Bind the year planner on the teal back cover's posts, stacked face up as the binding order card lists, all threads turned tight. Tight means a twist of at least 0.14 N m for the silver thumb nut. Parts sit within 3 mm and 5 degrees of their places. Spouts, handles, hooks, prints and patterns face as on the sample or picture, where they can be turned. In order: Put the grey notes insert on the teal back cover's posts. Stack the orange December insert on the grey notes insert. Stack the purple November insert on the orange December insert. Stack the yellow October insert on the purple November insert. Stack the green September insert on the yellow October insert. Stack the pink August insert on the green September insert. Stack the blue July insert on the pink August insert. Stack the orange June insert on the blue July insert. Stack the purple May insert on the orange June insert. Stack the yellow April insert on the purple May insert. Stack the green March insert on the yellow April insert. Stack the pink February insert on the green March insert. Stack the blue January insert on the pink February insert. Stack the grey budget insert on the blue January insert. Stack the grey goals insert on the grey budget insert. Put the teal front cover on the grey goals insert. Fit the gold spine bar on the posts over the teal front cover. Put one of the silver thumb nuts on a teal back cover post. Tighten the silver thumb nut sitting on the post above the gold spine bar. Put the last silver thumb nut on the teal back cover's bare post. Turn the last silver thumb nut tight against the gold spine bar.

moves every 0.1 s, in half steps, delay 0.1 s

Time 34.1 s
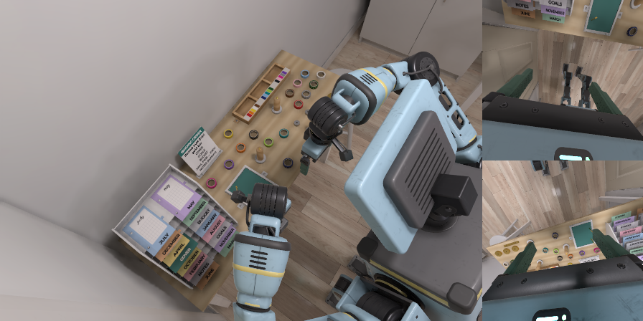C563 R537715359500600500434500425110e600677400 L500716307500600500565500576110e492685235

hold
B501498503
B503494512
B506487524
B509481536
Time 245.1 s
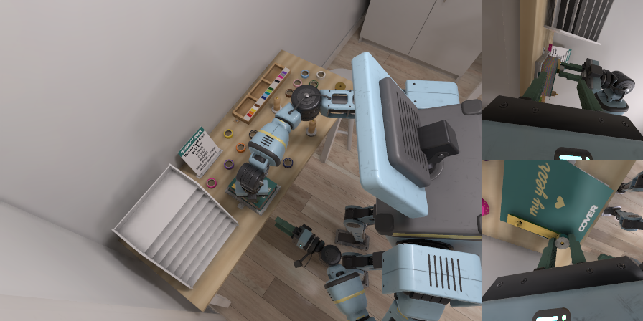C563 R486789355500600500600500498025e535722413 L506791333419500559500400499059e580786229

hold
hold
R502500501500502500510
hold
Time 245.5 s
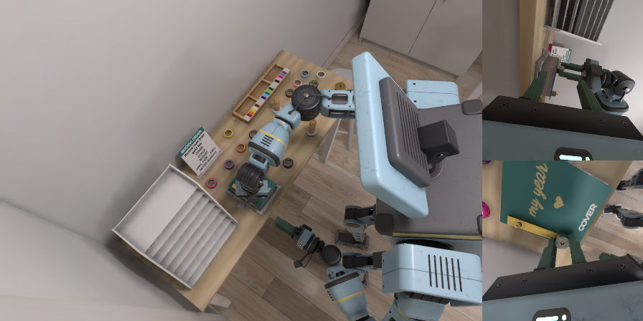C563 R486789355500600500600500496025e535722413 L507791333419500559500400499059e580786229

hold
hold
hold
R500488500
R502476501
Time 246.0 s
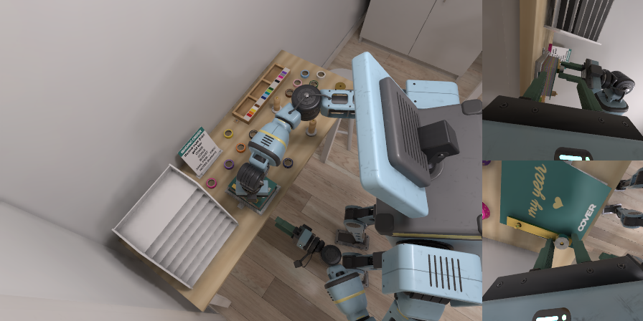C563 R486789355500600500600500495035e535722414 L507791333419500559500400499059e580786229

R505458509500496500500
R513450523500492500500
R524462547500488500500
R540484569500484500500
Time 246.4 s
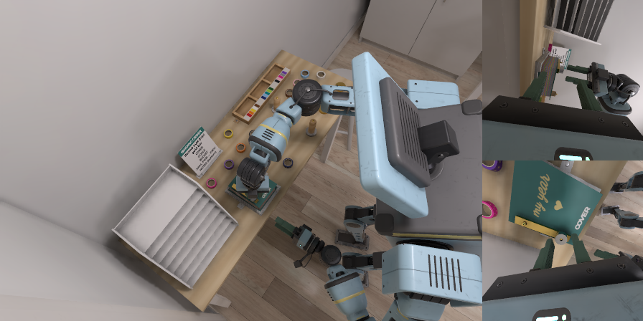C563 R488781357500600500600500498035e536717417 L507791333419500559500400499059e580786229

R552498589498482499500
R557506599500478497500e548490604
R561510604501478498500
R562508602500478500500
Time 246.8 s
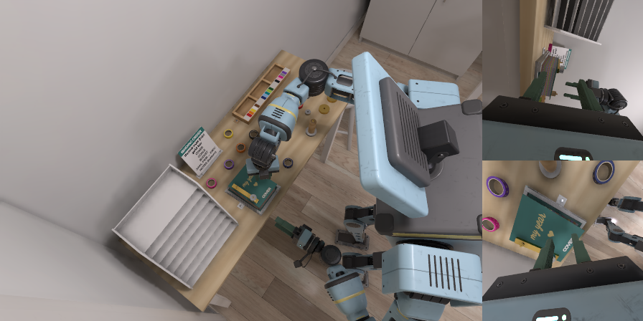C563 R498780375500600500599500512035e543715437 L507791333419500559500400499059e580786229

R561508604500478500500
R561508604501478498500
R559508603501478498500
R561508601501478498500e588498572
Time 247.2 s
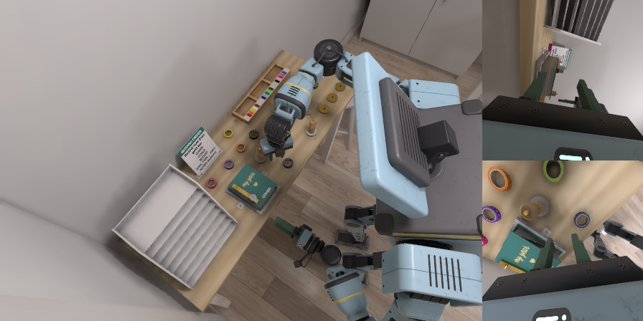C563 R511782397499600500596501528035e559715457 L507791333419500559500400499059e580786229

R561510604501478498500e595496564
R559508603500478500500
R559508603498478499500
R561510604500476497500
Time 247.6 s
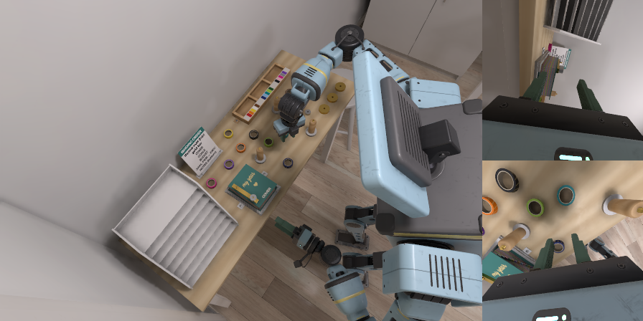C563 R524783420499600500590501544035e580715472 L506791333419500559500400499059e580785229

R561510604501476498500
R561512601503478500500
R559522600500478500500
R555534594500478500500
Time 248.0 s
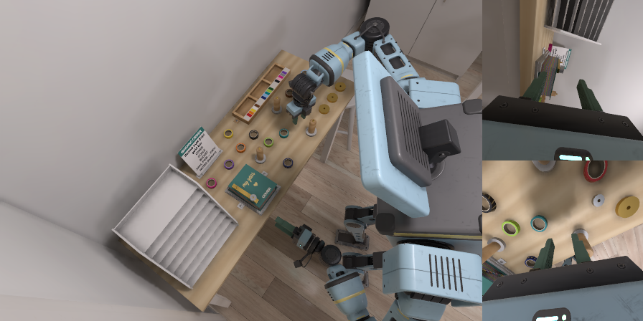C563 R537786442500600500581500558035e603717480 L507791333419500559500400499059e580785229

R548544581501484498500
R536544564501488498500
R523536541
R514524524
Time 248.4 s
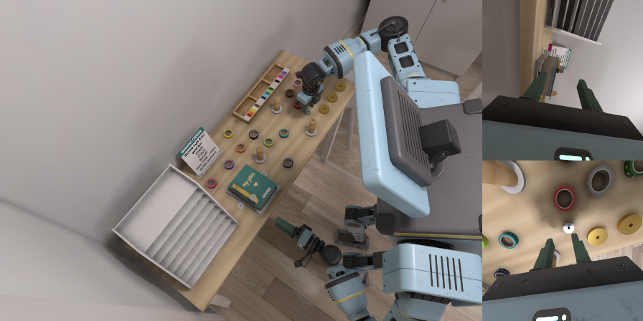C563 R547794459500600500573500568035e618718481 L507791333419500559500400499059e580785229

R505512509
R500504503
hold
hold
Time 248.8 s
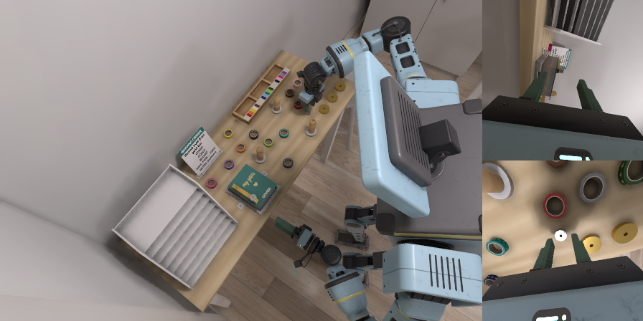C563 R549798463500600500573500569035e620719481 L507791333419500559500400499059e580785229

R500510497
R497522495
R497534495
R498538496
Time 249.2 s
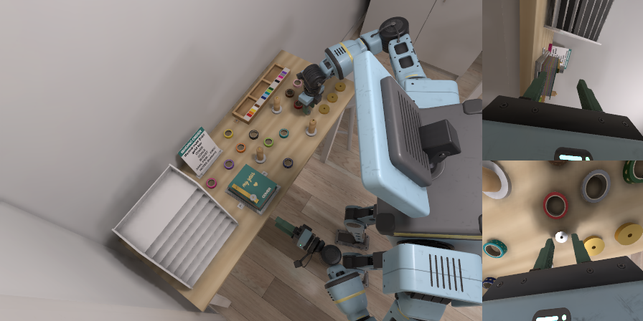C563 R549801462500600500573500569035e619719481 L507791333419500559500400499059e580785229

R501534498
R500524500499500502480
R500514500
hold
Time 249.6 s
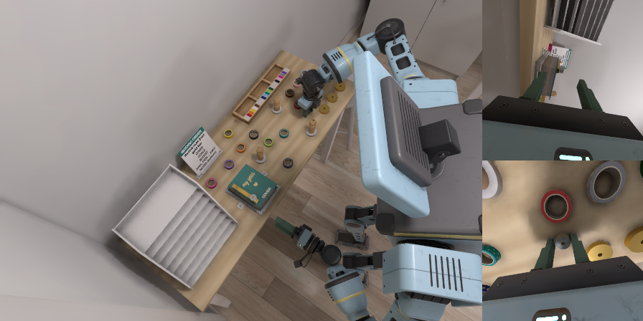C563 R549807462500600500573500568026e617720481 L507791333419500559500400499059e580785229

hold
R498504499
R498494499500500500500
R497480498500498500500
R495452496500490500500
